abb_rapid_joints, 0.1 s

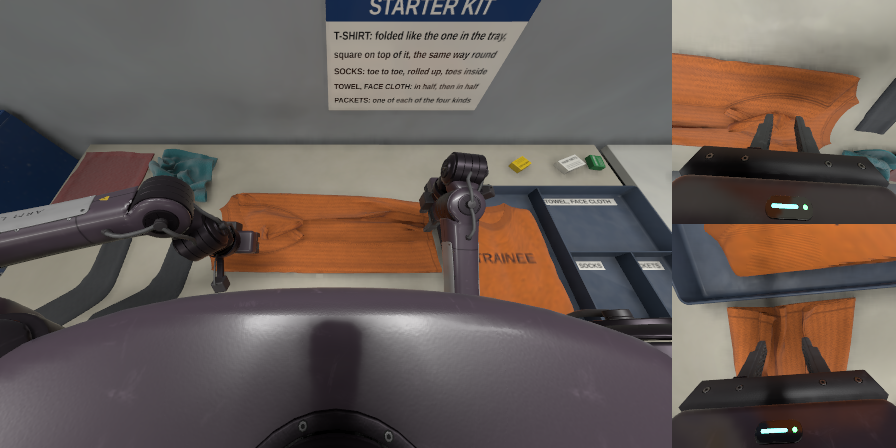R joints -1 3 3 117 7 -115 -99, 418 -257 86, 0 0 -100, -100 0 0, 50. L joints 72 73 -95 140 -71 -36 151, 333 233 97, 29 0 -96, -1 100 0, 30. Torso joints 779. Base. Head 0 63. Camera 117 2 650, 45 0 -89, 0 -100 0
T_ROB_R: MoveAbsJ [-1.5,2.7,2.8,116.5,6.8,-115.4,-99.2], vmax, fine, tool0;
T_ROB_R: g_MoveTo 50.0;
T_ROB_L: MoveAbsJ [71.6,73.1,-95.0,139.9,-70.5,-36.2,151.3], vmax, fine, tool0;
T_ROB_L: g_MoveTo 30.3;
Set_torso [779.3];
Set_base [0.0,0.0,0.0];
Set_head [-0.1,63.0];

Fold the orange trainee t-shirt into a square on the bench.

T_ROB_R: MoveAbsJ [-1.6,2.6,2.9,116.4,6.6,-115.1,-99.1], vmax, fine, tool0;
T_ROB_L: MoveAbsJ [71.4,73.0,-95.3,139.7,-70.0,-36.6,150.9], vmax, fine, tool0;
Set_torso [783.5];
Set_base [0.2,0.0,0.0];
Set_head [0.0,63.0];
